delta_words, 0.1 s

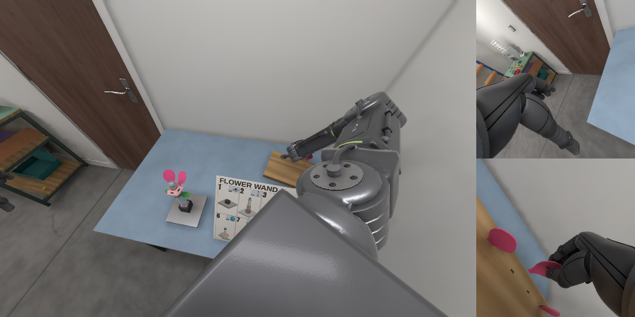R 365 632 522, 55 84 -1, 35 -22 91, 0, tips 13 33 104, 20 44 105, 6 45 105, -8 34 51, -17 34 46. L -506 316 159, 0 100 0, 70 0 -71, 81, tips 13 10 103, 18 -89 104, 3 -90 105, -11 -90 102, -24 -88 86. Base. Head -44 51. Camera 742, 0 78 62, 100 0 0

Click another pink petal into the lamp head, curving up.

R left 24 up 21 near 1 tipnear 14 ccw 9 tipright 7t505534479i495481490m498482489r500500498l500500498 L right 0 B500500500
